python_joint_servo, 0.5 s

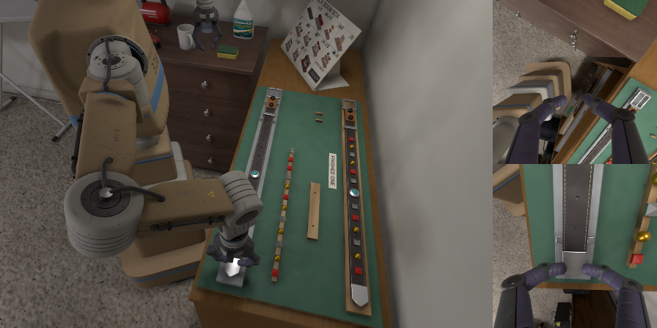R joints 92 101 -109 113 -73 -7 130, 186 -551 48, 1 0 -100, 87 -49 1, 20, tips 0 -19 130, 0 17 130. L joints 128 35 -114 129 -69 22 3, 308 234 213, 0 0 -100, 100 1 0, 25, tips 0 21 146, 0 -20 147. Torso joints 512. Base. Camera 102 -813 757, 23 61 -76, 95 -31 4
right.servo_j([1.601, 1.769, -1.905, 1.968, -1.265, -0.130, 2.265])
right.gripper.move(0.020)
right.move_thumb(0.000, -0.019, 0.130)
right.move_index(0.000, 0.017, 0.130)
left.servo_j([2.236, 0.602, -1.998, 2.257, -1.208, 0.380, 0.047])
left.gripper.move(0.025)
left.move_thumb(0.000, 0.021, 0.146)
left.move_index(0.000, -0.020, 0.147)
torso.move(0.512)
base.move(0.000, 0.000, 0.000)

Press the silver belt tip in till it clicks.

right.servo_j([1.606, 1.772, -1.885, 1.974, -1.290, -0.123, 2.270])
right.gripper.move(0.025)
right.move_thumb(0.000, -0.021, 0.131)
right.move_index(0.000, 0.021, 0.131)
left.servo_j([2.235, 0.604, -1.999, 2.258, -1.207, 0.378, 0.046])
